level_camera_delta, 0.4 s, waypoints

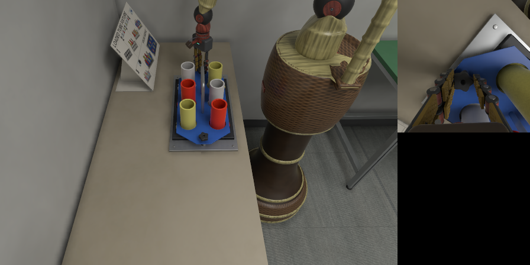R 21 816 1101, -1 100 0, 68 1 -73, 37. Base. Camera 895, 1 77 64, 100 -1 0

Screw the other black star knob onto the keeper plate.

R499500499500590501517 B500500500
